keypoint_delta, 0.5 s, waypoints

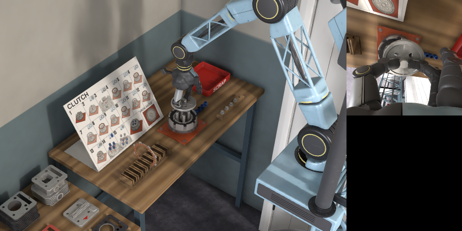R 56 1363 1701, 1 100 4, 45 -4 89, 17, tips 0 -22 157, 30 98 176, 0 18 160, -30 94 176. Base. Camera 1486, 1 65 76, 100 -1 0

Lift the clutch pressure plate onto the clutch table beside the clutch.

R509506585514501515473501492t500516492i500500500m500473484r500500500 B500500500
